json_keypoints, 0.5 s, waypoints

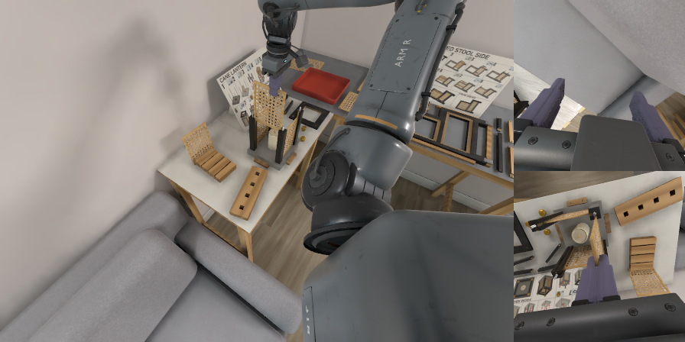R 148 -698 386, 1 0 -100, 51 86 0, 3. L 634 97 176, 0 0 -100, 0 -100 0, 94. Base. Head -86 55. Camera 165 -72 794, 4 -58 -82, -100 -7 0
{"right": {"points": [147.4, -698.0, 506.3, 142.6, -707.8, 386.2, 154.2, -688.1, 386.3]}, "left": {"points": [634.1, 97.0, 296.3, 634.1, 40.0, 176.3, 634.1, 154.0, 176.3]}, "base": [0.0, 0.0, 0.000], "head": [-1.501, 0.953]}

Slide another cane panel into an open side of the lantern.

{"right": {"points": [147.2, -698.0, 375.4, 143.2, -706.5, 255.3, 153.4, -689.3, 255.4]}, "left": {"points": [634.1, 97.0, 296.5, 634.1, 40.0, 176.5, 634.1, 154.0, 176.5]}, "head": [-1.499, 0.953]}
